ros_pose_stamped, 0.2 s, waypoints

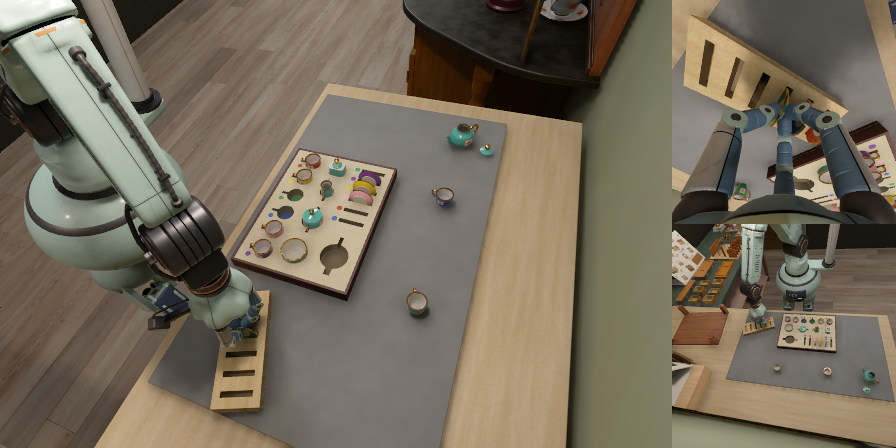R 366 -180 60, 1 -4 -100, -38 92 -5, 3, tips 0 -11 146, 6 5 146, -8 5 146. Base. Camera 660 -344 682, -28 53 -80, 93 36 -8
pose: {position: {x: 0.3655, y: -0.1801, z: 0.0602}, orientation: {x: -0.194, y: 0.981, z: -0.023, w: 0.001}}
gripper: {position: 0.0027}
thumb: {thumb_x: 0.0000, thumb_y: -0.0109, thumb_z: 0.1464}
index: {index_x: 0.0063, index_y: 0.0048, index_z: 0.1460}
middle: {middle_x: -0.0076, middle_y: 0.0052, middle_z: 0.1455}
base: {forward: 0.0000, left: 0.0000, turn_left: 0.000}

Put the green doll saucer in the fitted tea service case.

pose: {position: {x: 0.3655, y: -0.1801, z: 0.0617}, orientation: {x: -0.194, y: 0.981, z: -0.023, w: 0.001}}
gripper: {position: 0.0000}
thumb: {thumb_x: 0.0000, thumb_y: 0.0000, thumb_z: 0.1410}
index: {index_x: -0.0041, index_y: -0.0028, index_z: 0.1390}
middle: {middle_x: 0.0019, middle_y: -0.0014, middle_z: 0.1392}
